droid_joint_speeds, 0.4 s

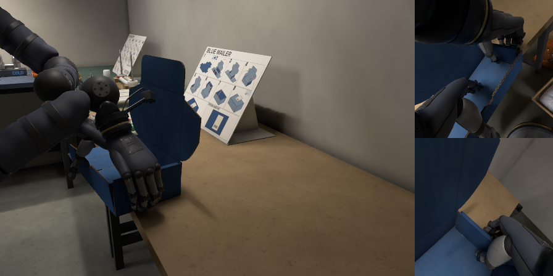R joints -5 13 -4 121 -17 -103 73, 402 -313 829, 4 13 -99, 33 -94 -10, 28, tips 15 25 124, 21 69 125, 5 68 125, -13 69 122, -27 71 109. L joints 46 -8 -92 92 19 -93 84, 333 -180 827, -16 4 -99, -96 23 16, 96, tips 15 12 123, 21 -105 124, 4 -106 126, -13 -107 122, -28 -104 102. Torso joints 743. Base. Camera 248 -892 1170, 43 84 -34, 89 -45 1

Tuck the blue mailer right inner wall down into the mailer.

[0.01, 0.00, -0.02, 0.01, -0.01, -0.02, 0.00, 0.70, 0.000, 0.000, 0.000, 0.000, 0.000, 0.000, 0.000, 0.000, 0.000, 0.000, 0.000, 0.000, 0.000, 0.000, 0.000, 0.00, 0.00, 0.00, 0.00, 0.00, 0.00, 0.00, 0.01, 0.000, 0.000, 0.000, 0.000, 0.000, 0.000, 0.000, 0.000, 0.000, 0.000, 0.000, 0.000, 0.000, 0.000, 0.000, 0.000, 0.000, 0.000, 0.000]
